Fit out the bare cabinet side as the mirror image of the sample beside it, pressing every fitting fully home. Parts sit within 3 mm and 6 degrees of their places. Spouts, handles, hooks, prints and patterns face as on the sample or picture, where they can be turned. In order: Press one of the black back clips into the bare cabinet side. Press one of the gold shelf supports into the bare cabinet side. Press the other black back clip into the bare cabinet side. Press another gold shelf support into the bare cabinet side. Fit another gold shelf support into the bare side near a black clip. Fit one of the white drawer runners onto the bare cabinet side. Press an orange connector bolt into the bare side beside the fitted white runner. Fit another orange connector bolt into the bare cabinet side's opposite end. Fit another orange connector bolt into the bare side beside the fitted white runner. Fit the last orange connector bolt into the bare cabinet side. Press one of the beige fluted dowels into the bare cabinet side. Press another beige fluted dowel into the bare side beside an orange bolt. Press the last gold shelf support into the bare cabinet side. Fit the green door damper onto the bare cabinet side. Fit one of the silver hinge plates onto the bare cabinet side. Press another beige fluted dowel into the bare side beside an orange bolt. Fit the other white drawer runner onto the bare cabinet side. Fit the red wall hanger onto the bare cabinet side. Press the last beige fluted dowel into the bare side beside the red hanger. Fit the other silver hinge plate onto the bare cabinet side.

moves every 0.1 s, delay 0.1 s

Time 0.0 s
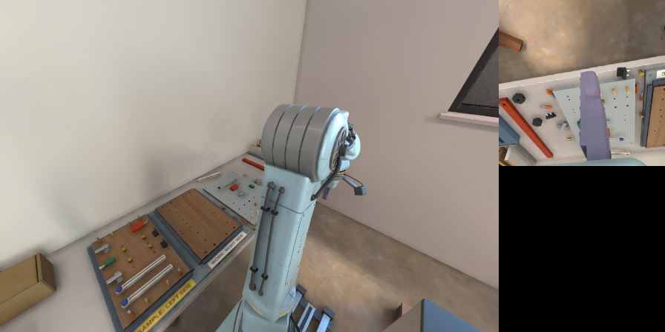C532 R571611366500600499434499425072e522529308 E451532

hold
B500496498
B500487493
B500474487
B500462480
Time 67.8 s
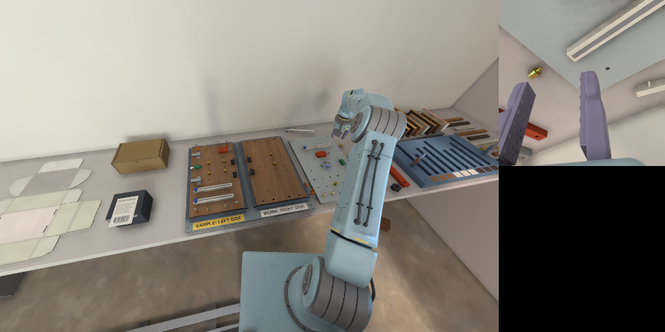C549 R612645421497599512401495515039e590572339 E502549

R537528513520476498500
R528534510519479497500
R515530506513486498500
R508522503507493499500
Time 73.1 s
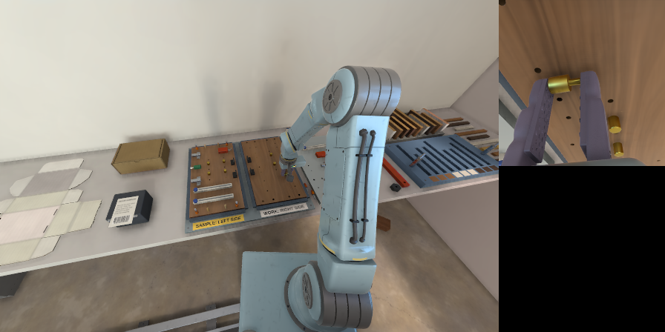C549 R542662371499600499402499480023e552543325 E502549

R500505500
R500504500
R500503500500500500510
R500501500500500500507
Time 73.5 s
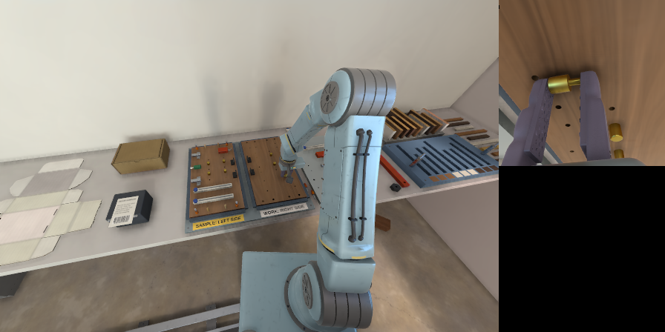C549 R542663371499600499402499480026e552544326 E502549

hold
hold
hold
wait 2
R500495500500501501500
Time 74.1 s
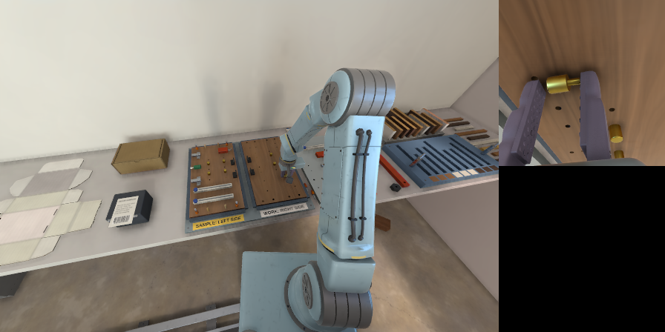C549 R542663371499600499402499480030e552544326 E502549

R499490499499503502500
R499488499497511508500
R498489500495520515496
R501490502492526519500
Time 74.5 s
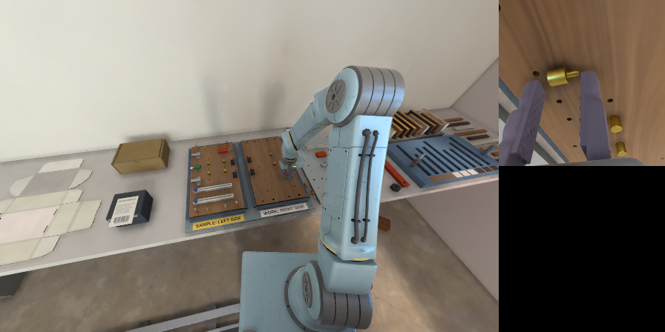C549 R542659370491600497401490492030e559542324 E502549

R502490502489528521500
R504491503486529522500
R505492503484528521500
R505495504481527521500
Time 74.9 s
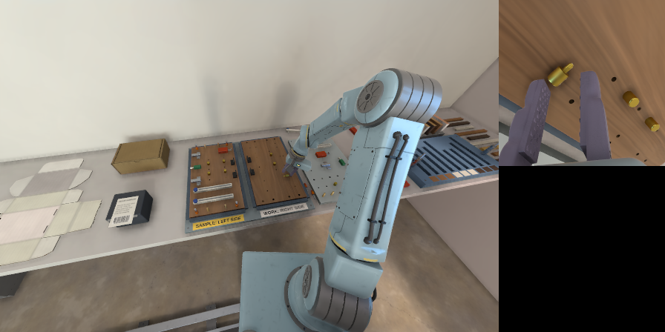C549 R543655371455589490418463543026e575546324 E502549

R506496504479526520500
R507497504477524520500
R507498504475522519500e531527510
R507499504473520519500e528529511
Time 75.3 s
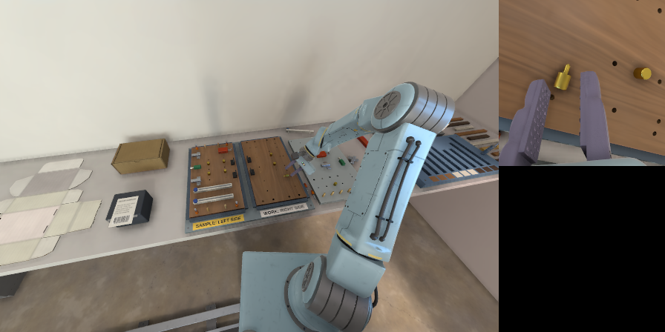C549 R545653373430570485447463577026e588556328 E502549

R508500504472518519500e524531512
R506502503474514516500e520529512
R505503502476510513500
R503503501484506509500
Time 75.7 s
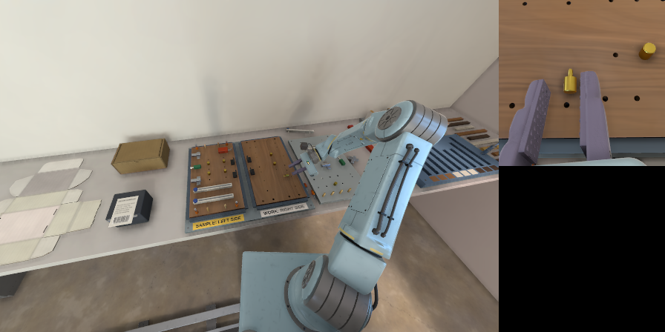C549 R548653375411543482476490596026e597568333 E502549

R502503501491504506500
R501502500496502503500
hold
hold
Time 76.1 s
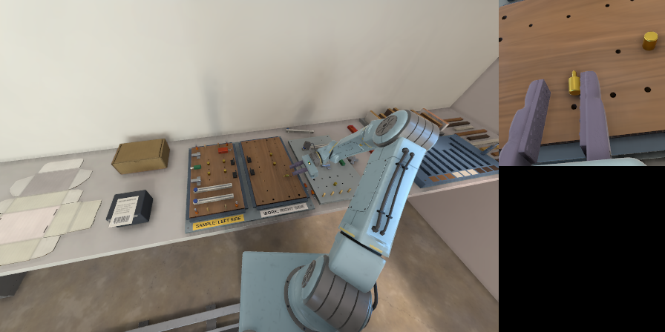C549 R549654375408534482481501598026e598572334 E502549

R497506497500500500492
R494511495500501500500
R492514496
R493515496
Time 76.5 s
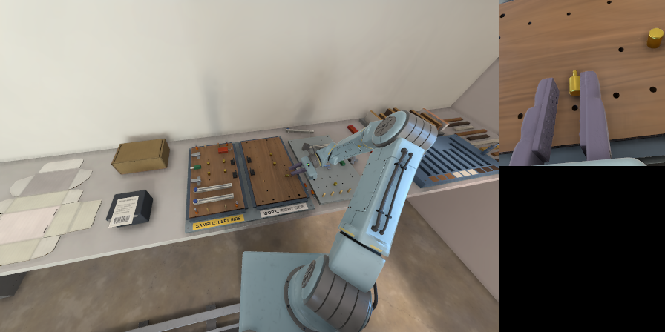C549 R547657374407534482482501598018e598573336 E502549

R495512497
R496508497
hold
hold
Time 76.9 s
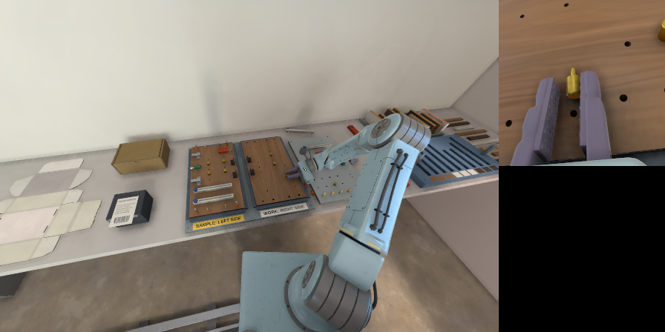C549 R545662372407534483482501598018e598576337 E502549

hold
R500500500500501500481
hold
R500500500500500500500
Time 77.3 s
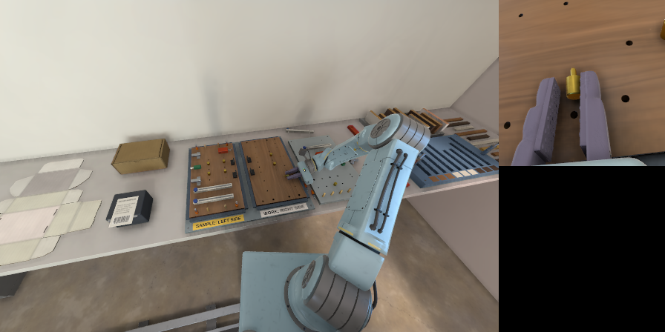C549 R545662372407534483483501598012e598575337 E502549

hold
hold
hold
hold
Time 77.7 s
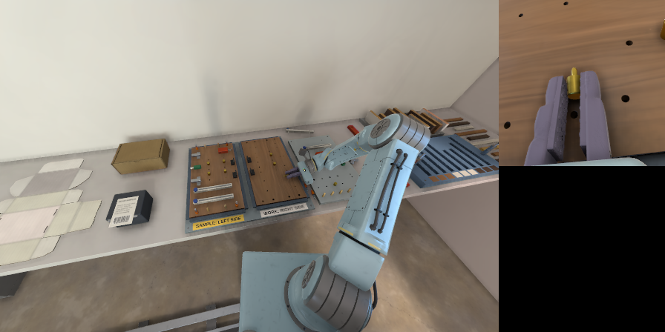C549 R545662372407534483482501598011e598576337 E502549

hold
R500495500501500499500
R499490500504500496500
R496486502509499491500
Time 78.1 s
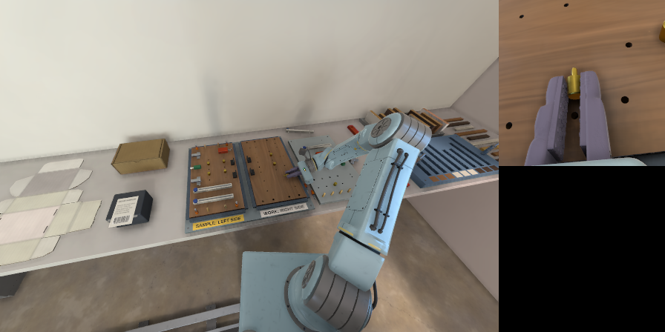C549 R545660372408536484482499598011e597573336 E502549

R492486504515499485500
R485488506519497480500
R480490508522495476500
R476494510522494473500
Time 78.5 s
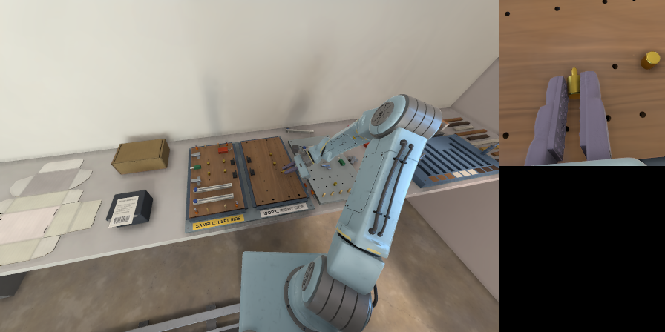C549 R539655375423563494474478594011e584556330 E502549

R476497510521493472500
R476499510520491471500
R476500510518490471500e446479489
R478500509514491473500e450486491
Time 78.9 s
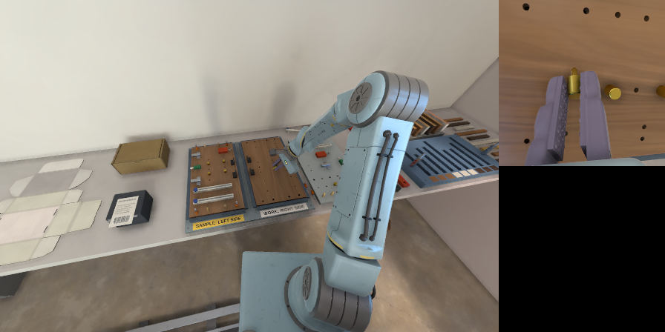C549 R529654379456589509450468581011e561544325 E502549

R481501509511491476500e452492493
R482502508510491478500e449496494
R483503507508492479500e447499494
R484503506506493480500e445502494
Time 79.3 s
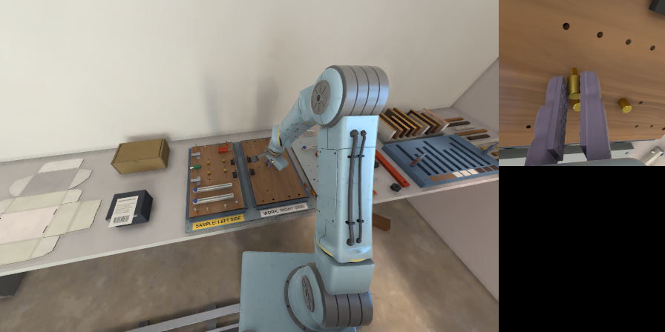C549 R521655382486597519430477568011e540541322 E502549

R485505506505493480500e445506494
R485507506505492478500e443511493
R486508506504492478500e446515493
R491507504503495485500e462513496
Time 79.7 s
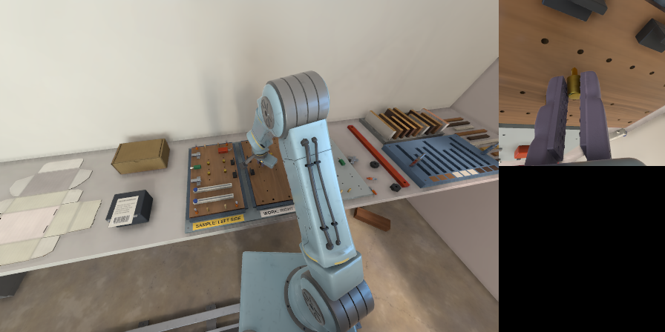C549 R514658385515595527417497556011e517545319 E502549

R497505502501498493500
hold
R501502500500500499500
hold
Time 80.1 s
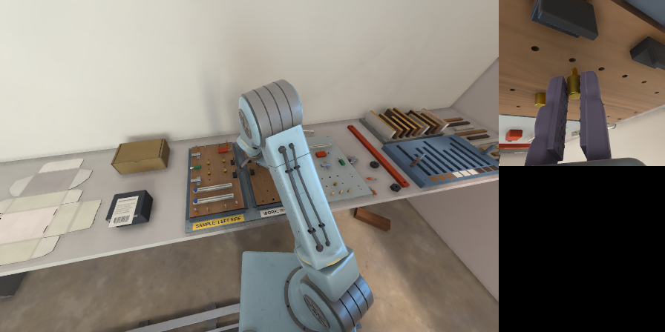C549 R513659386519594528417500556011e512547319 E502549

hold
R501503500
R501505500500500499500
R501505500
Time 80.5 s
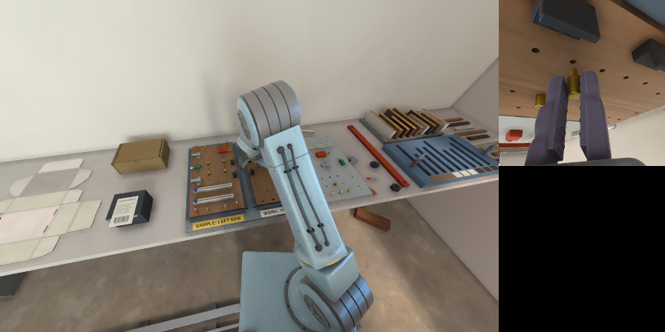C549 R514660386519594528417501556011e511548319 E502549

R500504500
R500503500
R500503500
R500504500
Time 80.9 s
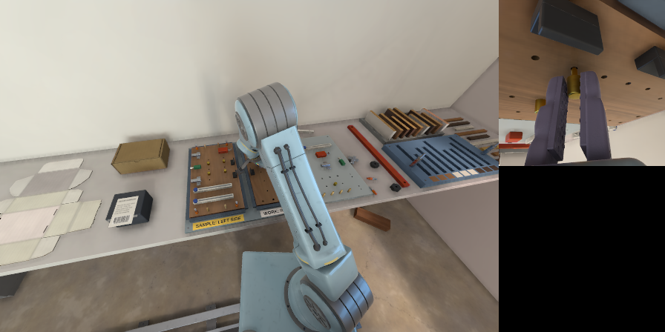C549 R514661386520594528417501556011e510549320 E502549

R501505500
R500507499
R500509499
R500508499
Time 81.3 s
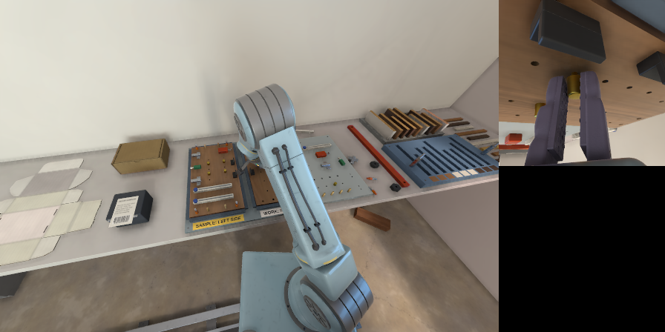C549 R514663386520594529417501556011e509550321 E502549

hold
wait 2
R500502500
R500501500500500500510
R500500500500500500506
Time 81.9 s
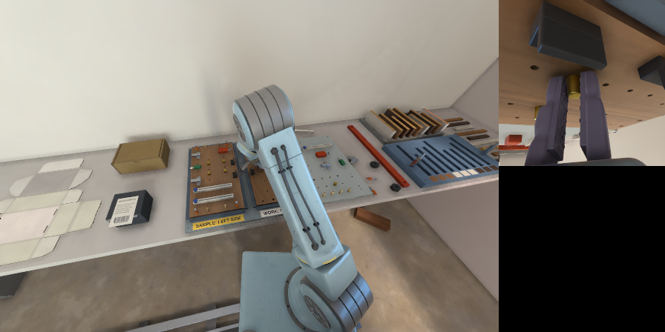C549 R514663386520594529417501556012e509550320 E502549

hold
hold
R500499500499500501500
R500497501492500505500e523497510
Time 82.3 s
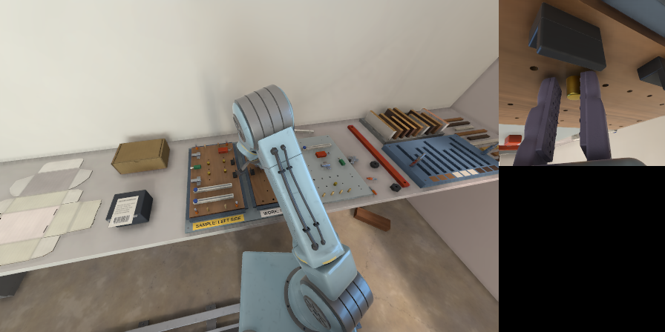C549 R514663386519594528417501556017e510550321 E502549

R501493502484500510500
R501491503481500513500
R501491501482500513483
R503495498488500508500
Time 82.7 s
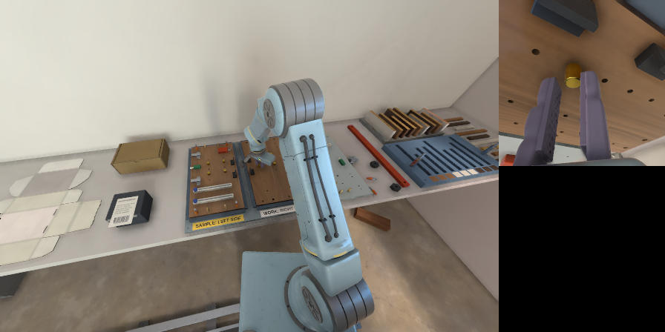C549 R514660386504600504417501556015e528550329 E502549

R507499495
R505502495499500501500
R503505498
R501510500499500500500
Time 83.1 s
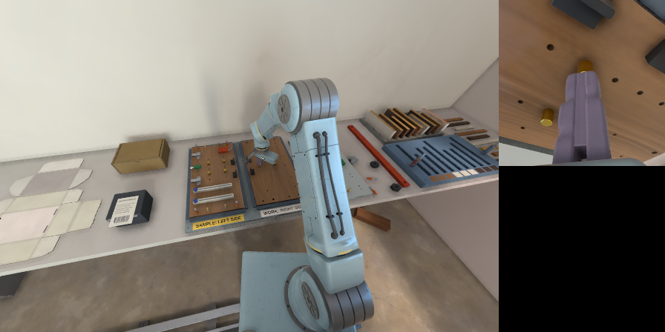C549 R516660385500600499417501556000e532550330 E502549

R500514499
R501518498498500499500
R501521498
R501522498
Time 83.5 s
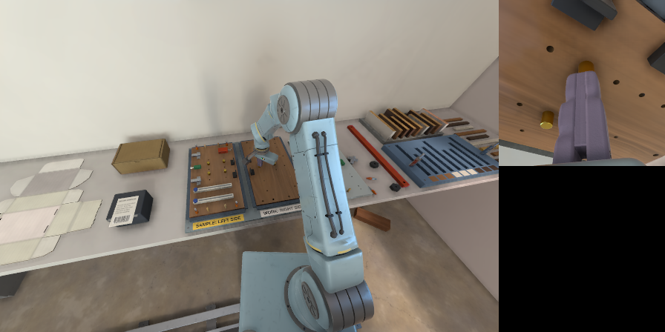C549 R516661386500600499417501556000e532551332 E502549

hold
hold
R500515498498500499500
R501507499499500499507
R502495502500501499500
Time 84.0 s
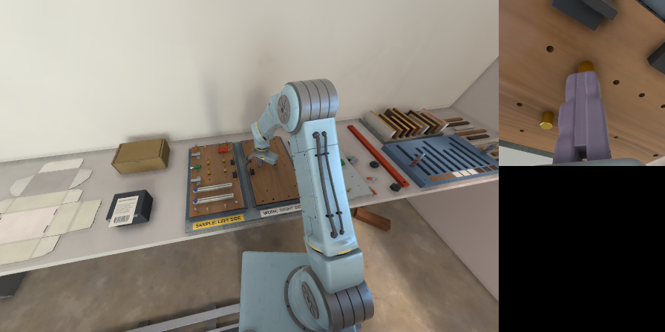C549 R516660385500600499417501556000e532550330 E502549

R507484506501503499540
R520477519503506497540
R533479531503509495540
R540486539504511495540
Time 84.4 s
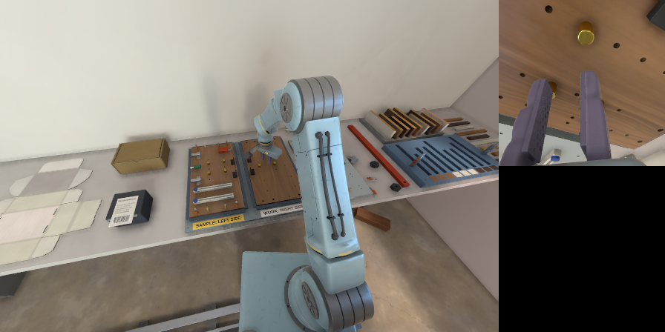C549 R524653393505600502422502563039e533549329 E502549

R543491540504511495533
R544495541504511495500
R544497542505511495500
R545498541506511495500
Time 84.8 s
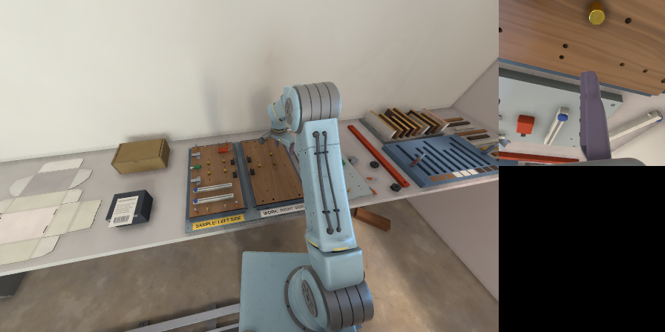C549 R543650410513599507434504575072e538556337 E502549

R544499540506511495500
R538501536505510496500
R532502531504508496500
R524501522503505497500
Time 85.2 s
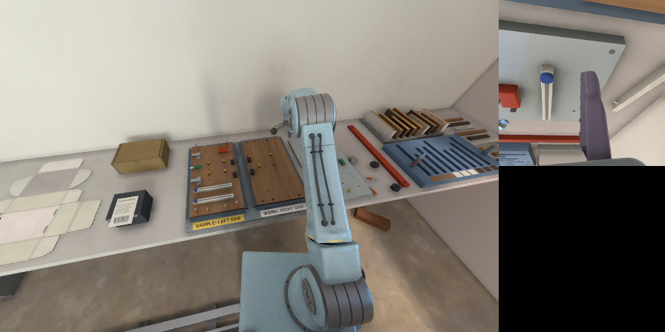C549 R560650426521597511446502584072e542567346 E502549

R514501514502503499500
R507501507
hold
hold
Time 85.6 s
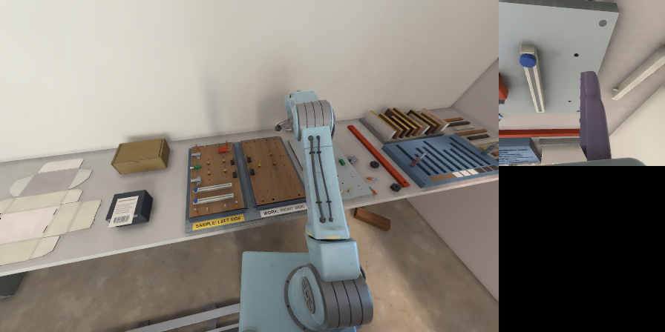C549 R564651430522597512448501586072e544571348 E502549

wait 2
B500499500
B502493500
B504482500
B507468500
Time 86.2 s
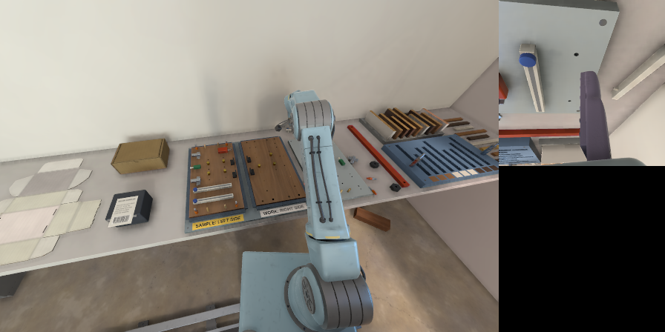C549 R564650430522597512448501586072e546571348 E502549

B510457500
R501501501500500500500 B511448500
R501500499 B512443500
B514440500
